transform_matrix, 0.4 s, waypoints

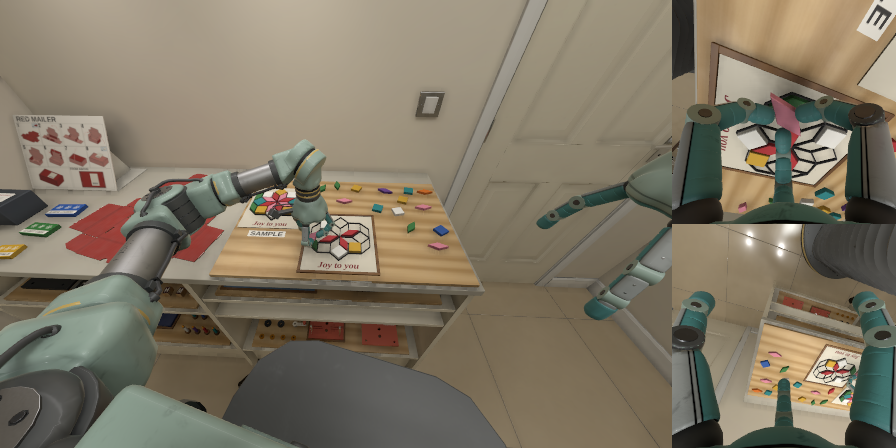R 361 -256 298, 0 0 -100, 0 100 0, 142, tips 0 -82 147, 71 41 147, -71 41 147. L 517 210 54, -1 0 -100, 43 90 0, 23, tips 0 21 133, 16 -10 132, -15 -10 133. Base. Camera 106 22 524, 71 20 -68, 27 -96 0
right matrix: -1.000 0.002 -0.003 0.361 0.002 1.000 0.000 -0.256 0.003 0.000 -1.000 0.298; gripper: 0.142; thumb: 0.000 -0.082 0.147; index: 0.071 0.041 0.147; middle: -0.071 0.041 0.147
left matrix: -0.903 0.430 -0.005 0.517 0.430 0.903 0.003 0.210 0.006 0.000 -1.000 0.054; gripper: 0.023; thumb: 0.000 0.021 0.133; index: 0.016 -0.010 0.132; middle: -0.015 -0.010 0.133
base: 0.000 0.000 0.000

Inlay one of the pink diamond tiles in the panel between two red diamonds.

right matrix: -1.000 0.002 -0.003 0.361 0.002 1.000 0.000 -0.255 0.003 0.000 -1.000 0.298
left matrix: -0.985 0.173 -0.004 0.541 0.173 0.985 0.007 0.146 0.005 0.006 -1.000 0.036; gripper: 0.008; thumb: 0.000 0.018 0.131; index: 0.015 -0.008 0.131; middle: -0.013 -0.007 0.131
